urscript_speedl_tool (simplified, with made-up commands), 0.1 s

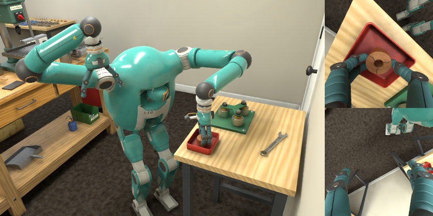R -255 430 915, 0 100 0, 86 0 52, 126, tips 0 -75 146, 12 74 147, -12 74 147. L 145 704 937, 1 100 1, -12 -1 99, 46, tips 0 32 145, 12 -31 146, -12 -31 146. Base. Camera 1591, -3 50 87, 100 5 0

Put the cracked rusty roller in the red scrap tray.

right: speedl(in_tool([0.000, 0.000, 0.000, 0.00, 0.00, 0.00]), a=5)
right: rq_move(0)
right: set_thumb([0.000, 0.000, 0.000])
right: set_index([0.000, 0.000, 0.000])
right: set_middle([0.000, 0.000, 0.000])
left: speedl(in_tool([0.002, -0.003, 0.004, 0.00, 0.00, 0.00]), a=5)
left: rq_move(191)
left: set_thumb([0.000, 0.000, 0.000])
left: set_index([0.000, 0.000, 0.000])
left: set_middle([0.000, 0.000, 0.000])
set_base([0.000, 0.000, 0.00])
